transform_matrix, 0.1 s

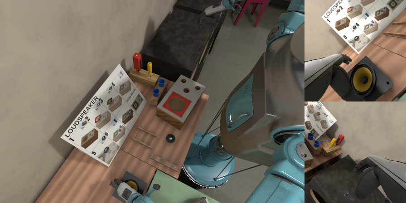R 332 -460 1137, 0 0 -100, 100 0 0, 57, tips 15 11 124, 21 82 125, 4 83 125. L 484 444 867, 0 -1 -100, -98 19 0, 96, tips 15 31 111, 21 -125 111, 4 -126 113. Base. Camera 378 436 1734, 15 -48 -87, -95 -30 0
right matrix: -0.001 1.000 0.000 0.332 1.000 0.001 0.000 -0.460 0.000 0.000 -1.000 1.137; gripper: 0.057; thumb: 0.015 0.011 0.124; index: 0.021 0.082 0.125; middle: 0.004 0.083 0.125
left matrix: -0.190 -0.982 -0.005 0.484 -0.982 0.190 -0.006 0.444 0.007 0.003 -1.000 0.867; gripper: 0.096; thumb: 0.015 0.031 0.111; index: 0.021 -0.125 0.111; middle: 0.004 -0.126 0.113
base: 0.000 0.000 0.000

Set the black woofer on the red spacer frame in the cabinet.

right index: 0.021 0.083 0.125
left matrix: -0.190 -0.982 -0.003 0.484 -0.982 0.190 -0.006 0.445 0.006 0.002 -1.000 0.849; index: 0.021 -0.126 0.111; middle: 0.004 -0.125 0.112
